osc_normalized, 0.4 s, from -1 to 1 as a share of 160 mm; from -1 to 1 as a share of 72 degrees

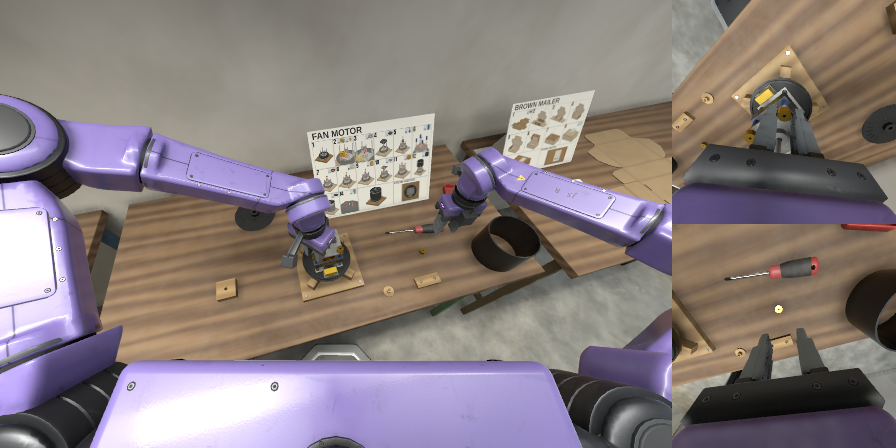R 461 -298 165, 0 -1 -100, 14 -99 1, 36. L 379 53 173, 0 -1 -100, 55 84 -1, 23. Base. Head 0 57. Camera 120 0 714, 54 0 -84, 0 -100 0

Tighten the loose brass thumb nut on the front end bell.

[0.016, 0.029, -0.363, 0.006, 0.001, 0.469, 0.24, 0.000, 0.001, 0.032, 0.001, 0.007, 0.633, 0.52, 0.000, 0.000, 0.000, 0.000, 0.000]
